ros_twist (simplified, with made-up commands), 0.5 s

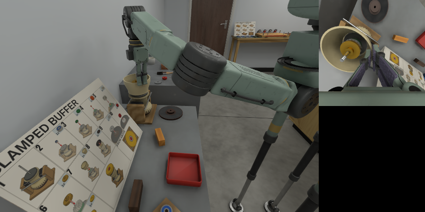R 726 -194 214, 0 1 -100, -48 88 0, 3. Camera 620 438 470, 4 -85 -52, -100 -3 -4

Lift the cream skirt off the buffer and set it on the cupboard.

twist: {linear: {x: 0.000, y: -0.002, z: 0.144}, angular: {x: 0.00, y: 0.00, z: 0.00}}
gripper: {position: 0.000}
